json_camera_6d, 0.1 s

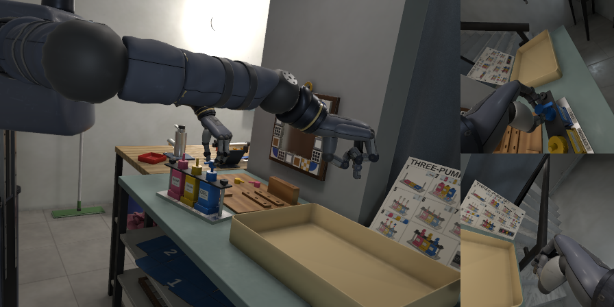R 235 37 692, 31 91 27, 94 -33 3, 0, tips 21 44 80, 18 47 124, 6 44 75, -10 40 66, -22 39 60. L -53 22 1147, -12 97 21, -79 -22 57, 17, tips 15 -31 124, 24 -64 125, 6 -63 125, -10 -43 56, -22 -42 51. Base. Camera 456, 12 -97 -22
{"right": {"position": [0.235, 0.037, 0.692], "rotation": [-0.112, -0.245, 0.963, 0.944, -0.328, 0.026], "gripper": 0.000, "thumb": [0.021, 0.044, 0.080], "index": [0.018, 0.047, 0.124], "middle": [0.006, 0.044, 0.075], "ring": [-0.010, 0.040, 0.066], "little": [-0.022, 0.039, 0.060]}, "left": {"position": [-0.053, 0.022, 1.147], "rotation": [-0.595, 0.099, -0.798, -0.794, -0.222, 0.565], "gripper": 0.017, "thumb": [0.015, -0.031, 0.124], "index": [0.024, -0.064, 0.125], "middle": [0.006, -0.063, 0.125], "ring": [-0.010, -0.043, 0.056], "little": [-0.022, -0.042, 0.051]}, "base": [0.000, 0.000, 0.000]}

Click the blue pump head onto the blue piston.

{"right": {"position": [0.234, 0.037, 0.692], "rotation": [-0.112, -0.245, 0.963, 0.944, -0.329, 0.026], "gripper": 0.000, "thumb": [0.021, 0.044, 0.080], "index": [0.018, 0.048, 0.125], "middle": [0.006, 0.044, 0.075], "ring": [-0.010, 0.040, 0.066], "little": [-0.023, 0.038, 0.060]}, "left": {"position": [-0.054, 0.020, 1.146], "rotation": [-0.596, 0.099, -0.797, -0.794, -0.221, 0.566], "gripper": 0.021, "thumb": [0.015, -0.030, 0.123], "index": [0.024, -0.066, 0.125], "middle": [0.006, -0.066, 0.125], "ring": [-0.010, -0.043, 0.056], "little": [-0.021, -0.042, 0.051]}, "base": [0.000, 0.000, 0.000]}
